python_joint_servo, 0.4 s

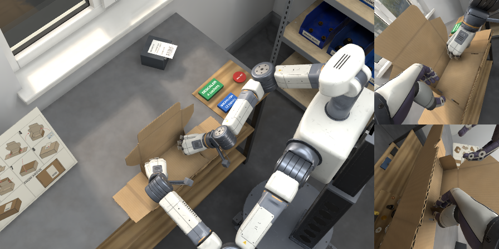R joints 60 -8 -92 87 13 -78 31, 485 197 820, 47 -29 -83, 54 84 1, 0, tips 15 43 121, 22 54 124, 4 54 123, -12 54 120, -27 53 109. L joints -1 67 8 105 95 -68 -39, 470 393 912, 8 -8 -99, -67 74 -11, 46, tips 15 -16 124, 21 -77 125, 4 -77 125, -12 -79 122, -27 -80 109. Torso joints 660. Base. Camera 8 929 2538, 27 -41 -87, -82 -57 1
right.servo_j([1.054, -0.135, -1.608, 1.518, 0.226, -1.368, 0.546])
right.gripper.move(0.000)
right.move_thumb(0.015, 0.043, 0.121)
right.move_index(0.022, 0.054, 0.124)
right.move_middle(0.004, 0.054, 0.123)
right.move_ring(-0.012, 0.054, 0.120)
right.move_little(-0.027, 0.053, 0.109)
left.servo_j([-0.014, 1.163, 0.148, 1.838, 1.662, -1.187, -0.683])
left.gripper.move(0.046)
left.move_thumb(0.015, -0.016, 0.124)
left.move_index(0.021, -0.077, 0.125)
left.move_middle(0.004, -0.077, 0.125)
left.move_ring(-0.012, -0.079, 0.122)
left.move_little(-0.027, -0.080, 0.109)
torso.move(0.660)
base.move(0.000, 0.000, 0.000)

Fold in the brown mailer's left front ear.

right.servo_j([1.040, -0.136, -1.617, 1.486, 0.244, -1.343, 0.539])
right.move_thumb(0.020, 0.073, 0.104)
right.move_index(0.019, 0.036, 0.115)
right.move_middle(0.004, 0.046, 0.120)
right.move_ring(-0.012, 0.052, 0.120)
right.move_little(-0.027, 0.052, 0.109)
left.servo_j([-0.013, 1.157, 0.151, 1.816, 1.678, -1.194, -0.704])
left.gripper.move(0.054)
left.move_thumb(0.015, -0.010, 0.124)
left.move_index(0.021, -0.083, 0.125)
left.move_middle(0.004, -0.083, 0.125)
left.move_ring(-0.012, -0.084, 0.121)
left.move_little(-0.027, -0.086, 0.109)
torso.move(0.659)
